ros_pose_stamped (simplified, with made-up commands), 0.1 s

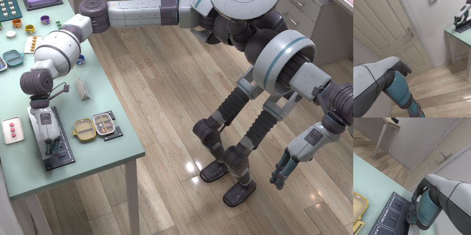R 897 -134 858, 16 2 -99, 29 96 7, 3, tips 24 41 133, 27 73 135, 9 54 87. L 421 511 1088, 0 0 -100, -100 0 0, 119, tips 21 14 152, 30 -130 154, 6 -130 154. Base. Camera 1146 823 2066, -44 -51 -74, -79 62 4
right_pose: {position: {x: 0.8969, y: -0.1338, z: 0.8578}, orientation: {x: 0.147, y: 0.986, z: 0.022, w: 0.076}}
right_gripper: {position: 0.0026}
right_thumb: {thumb_x: 0.0244, thumb_y: 0.0408, thumb_z: 0.1326}
right_index: {index_x: 0.0269, index_y: 0.0732, index_z: 0.1346}
right_middle: {middle_x: 0.0088, middle_y: 0.0544, middle_z: 0.0867}
left_pose: {position: {x: 0.4205, y: 0.5112, z: 1.0879}, orientation: {x: -0.707, y: 0.707, z: 0.000, w: 0.000}}
left_gripper: {position: 0.1190}
left_thumb: {thumb_x: 0.0214, thumb_y: 0.0136, thumb_z: 0.1519}
left_index: {index_x: 0.0299, index_y: -0.1296, index_z: 0.1536}
left_middle: {middle_x: 0.0058, middle_y: -0.1301, middle_z: 0.1545}
base: {forward: 0.0000, left: 0.0000, turn_left: 0.000}

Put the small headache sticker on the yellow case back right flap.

right_pose: {position: {x: 0.8816, y: -0.1332, z: 0.8638}, orientation: {x: 0.147, y: 0.986, z: 0.022, w: 0.069}}
right_gripper: {position: 0.0015}
right_thumb: {thumb_x: 0.0245, thumb_y: 0.0416, thumb_z: 0.1324}
right_index: {index_x: 0.0264, index_y: 0.0728, index_z: 0.1344}
right_middle: {middle_x: 0.0088, middle_y: 0.0548, middle_z: 0.0855}
left_pose: {position: {x: 0.4204, y: 0.5114, z: 1.0879}, orientation: {x: -0.707, y: 0.707, z: 0.000, w: 0.000}}
base: {forward: -0.0001, left: -0.0001, turn_left: 0.000}
